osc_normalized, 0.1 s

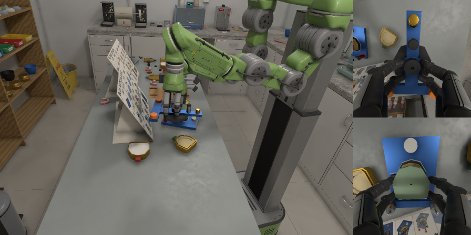R 474 -155 84, -1 0 -100, 48 87 -1, 70, tips 19 -45 147, 18 41 146, -18 40 146, -18 -43 146. L 610 184 282, 0 0 -100, 35 94 0, 25, tips 18 21 146, 18 -21 145, -18 -21 145, -18 20 145. Base. Camera 811 875 710, -26 -80 -54, -96 27 5

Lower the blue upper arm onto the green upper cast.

[0.000, 0.000, 0.000, 0.000, 0.000, 0.000, 0.12, 0.000, 0.000, 0.000, 0.000, 0.000, 0.000, 0.000, 0.000, 0.000, 0.000, 0.000, 0.000, 0.000, 0.000, 0.000, 0.000, 0.000, 0.000, 0.83, 0.000, 0.000, 0.000, 0.000, 0.000, 0.000, 0.000, 0.000, 0.000, 0.000, 0.000, 0.000, 0.000, 0.000, 0.000]
